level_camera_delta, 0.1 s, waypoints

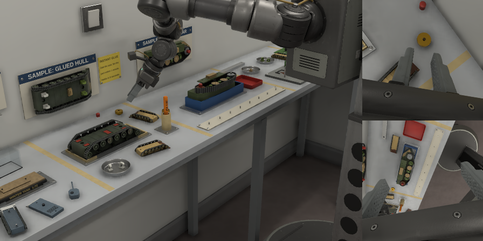R 293 187 1811, 0 100 0, 98 0 -20, 110. L -188 624 1560, -60 80 -1, -1 1 100, 28. Base. Camera 694, -1 42 91, 100 2 0

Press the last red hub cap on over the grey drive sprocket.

R500500500500499500500 L400523486511574530500 B500500501
